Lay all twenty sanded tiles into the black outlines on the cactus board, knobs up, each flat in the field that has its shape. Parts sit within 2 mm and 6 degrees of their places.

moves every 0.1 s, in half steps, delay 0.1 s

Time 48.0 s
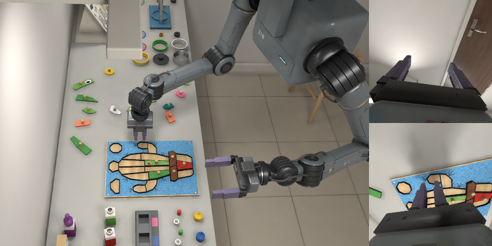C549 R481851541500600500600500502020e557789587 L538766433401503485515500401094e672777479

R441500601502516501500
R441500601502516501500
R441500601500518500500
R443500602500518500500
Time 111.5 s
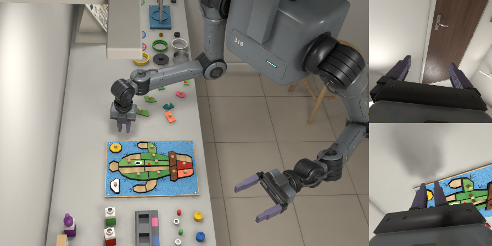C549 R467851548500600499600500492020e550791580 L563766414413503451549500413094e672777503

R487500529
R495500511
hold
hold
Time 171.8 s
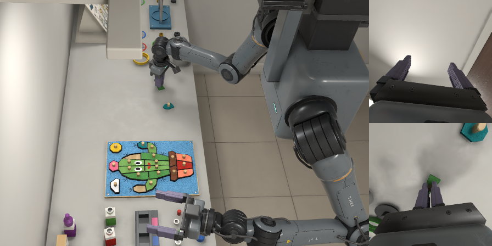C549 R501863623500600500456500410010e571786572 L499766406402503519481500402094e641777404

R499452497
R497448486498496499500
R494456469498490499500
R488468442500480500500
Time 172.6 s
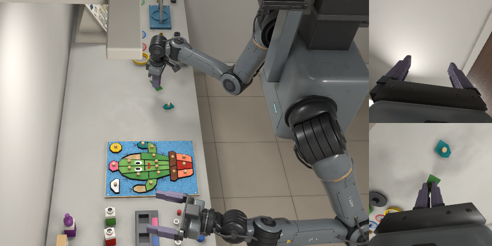C549 R496850602500600501479501402010e573789557 L499766406402503519481500402094e641777404

R475500382498458499500
R475500382500460500500
R475500382500460500500
R475500382498460499500
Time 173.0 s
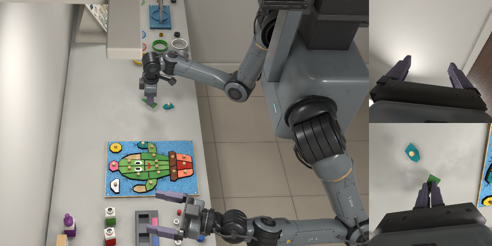C549 R492850579500600501507501400010e575790552 L499766406402503519481500402094e641777404

R475500382497460501500
R475500382497460501500
R475502382500460500500
R473500381500460500500
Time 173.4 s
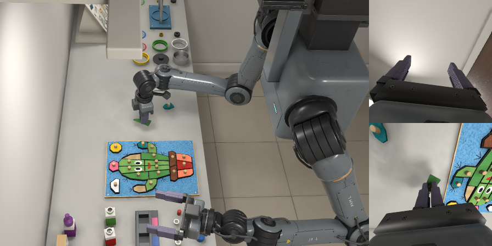C549 R485850550500600500540500408010e572790548 L499766406402503519481500402094e641777404

R475500387498460499500
R479504397498464499500
R483508414500470500500
R487512444500480500500
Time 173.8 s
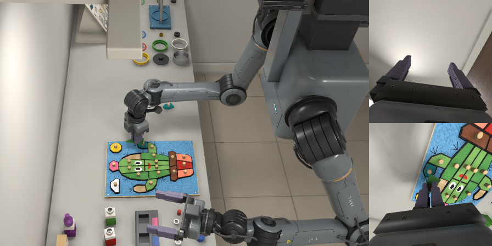C549 R481850528500600500562500422010e566788545 L499766406402503519481500402094e641777404

R492518468497490501500
R497530486
R500538496500498500500
R499526502
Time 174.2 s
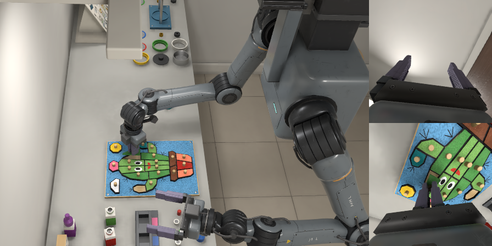C549 R479856519500600500570500429010e560787547 L499766406402503519481500402094e641777404

hold
hold
hold
hold
R500504500
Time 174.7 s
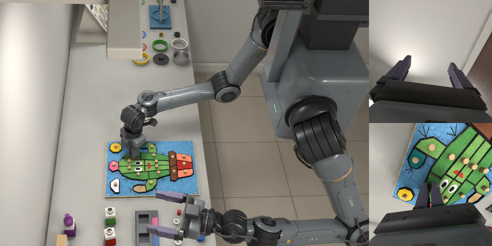C549 R479858520500600500570500429010e560786547 L499766406402503519481500402094e641777404

R500508500500502500500
R500510500
R500510500
R502508501
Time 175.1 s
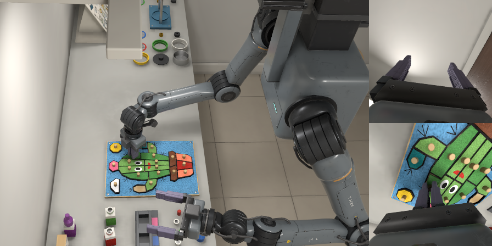C549 R479860520500600500570500428010e560786548 L499766406402503519481500402094e641777404

R500508500
R500506500
hold
hold
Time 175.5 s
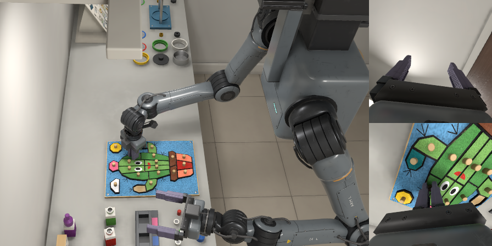C549 R479861520500600500570500428010e559786548 L499766406402503519481500402094e641777404

R500502500500500500510
hold
hold
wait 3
R500486500
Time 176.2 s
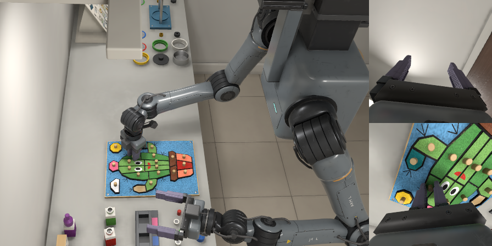C549 R479861520500600500570500428020e559786548 L499766406402503519481500402094e641777404

R500462500
R504454506
R509464519500502500500
R517478540500504500500
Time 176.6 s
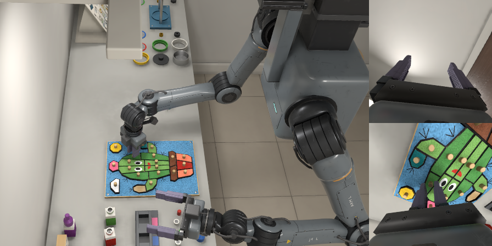C549 R479855520500600500570500428020e562787546 L499766406402503519481500402094e641777404

R528486562500508500500
R538492579500510500500
R545496593500512500500
R547500603500512500500
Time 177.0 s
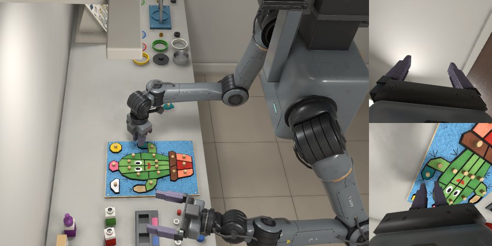C549 R486851535500600500565500424020e573790546 L499766406402503519481500402094e641777404

R546500605501512498500
R546500605501512498500
R547500603502512501500
R549500604502512501500e519500502
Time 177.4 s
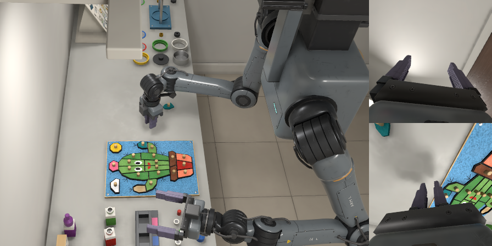C549 R496851558500600499558500418020e582791546 L499766406402503519481500402094e641777404

R549500604500514500500
R544504600500512500500
R543516593501510498500
R536526579501510498500
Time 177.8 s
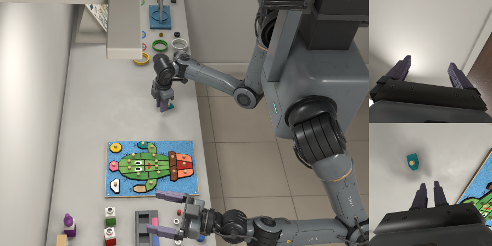C549 R506851578499600499551500414020e583791546 L499766406402503519481500402094e641777404

R524534556502508501500
R514528532502504501500
R508514512
hold
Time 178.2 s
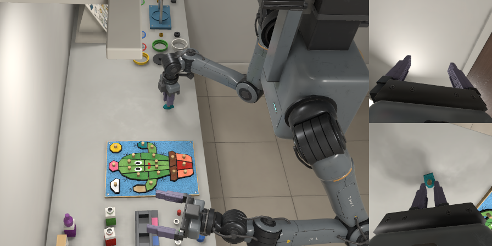C549 R512858592500600500546500411020e587791554 L499766406402503519481500402094e641777404

hold
R500500500
R500508500
R498518499
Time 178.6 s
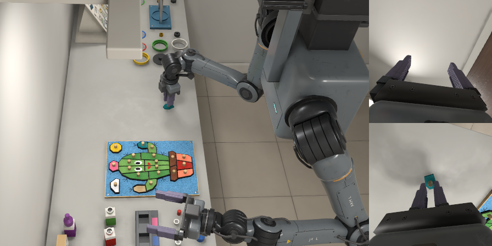C549 R512858591500600500546500411020e587791555 L499766406402503519481500402094e641777404

R498524499
R498524499
R498516499
R500506500
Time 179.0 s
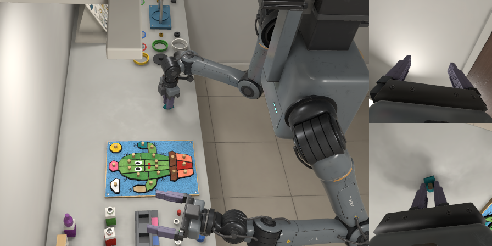C549 R511862591500600500546500411020e588791559 L499766406402503519481500402094e641777404

hold
hold
R500500500500500500479
hold
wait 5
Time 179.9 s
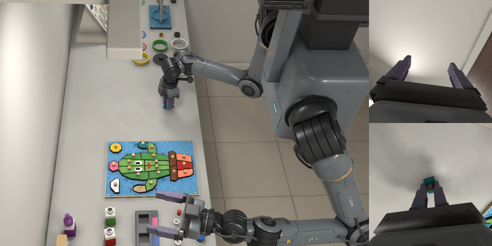C549 R511863591500600500546500411015e588791560 L499766406402503519481500402094e641777404

hold
hold
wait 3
R498474499
R499450497
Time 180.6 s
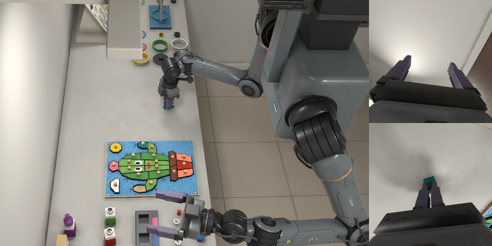C549 R511861591500600500546500411010e588791558 L499766406402503519481500402094e641777404

R496448485500502500500
R495458467499504497500
R489468441501506498500
R480478415500508500500
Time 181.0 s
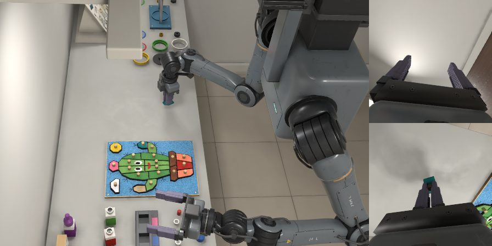C549 R510851584500600500543500410010e585791546 L499766406402503519481500402094e641777404

R475488396500512500500
R472496383500514500500
R473500377500512500500
R473502377498512499500
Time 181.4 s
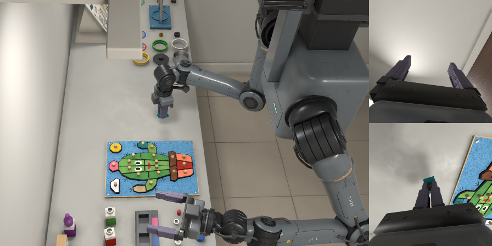C549 R505849562500600501536501407010e588791543 L499766406402503519481500402094e641777404

R471502376497512501500
R469500375499514502500
R472500379500514500500
R472500379498512499500
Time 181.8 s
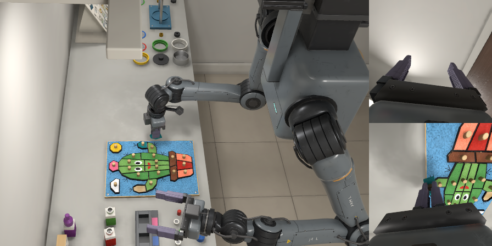C549 R498850532500600501525501403010e584791545 L499766406402503519481500402094e641777404

R471498376497512501500
R472500374499512502500
R473500377500512500500
R471500381498514499500
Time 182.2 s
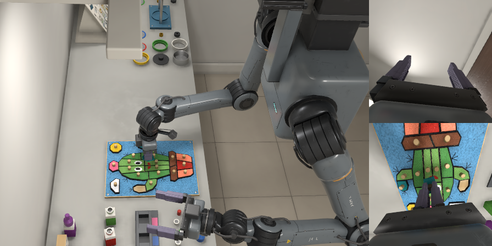C549 R492850505500600501516501401010e572790541 L499766406402503519481500402094e641777404

R474502393497512501500
R480508411499508502500
R487512440500506500500
R492516468
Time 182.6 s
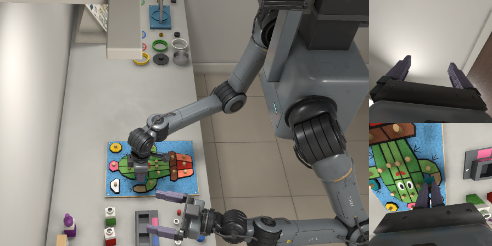C549 R487851486500600501509501400010e563787535 L499766406402503519481500402094e641777404

R497530488
R501540498
R502526501
R500508500
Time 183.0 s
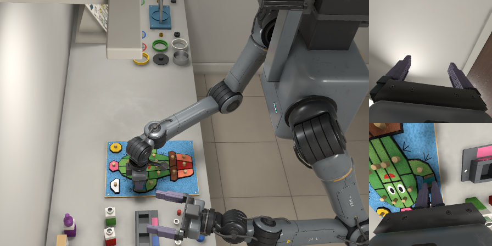C549 R487858484500600500508500400010e559785533 L499766406402503519481500402094e641777404

hold
hold
R500504500
R502510501500502500500
R500510500
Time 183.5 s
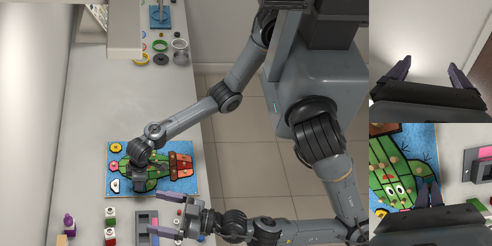C549 R487859484500600500508500400010e559785533 L499766406402503519481500402094e641777404

R500510500
R500508500
R500510500
hold
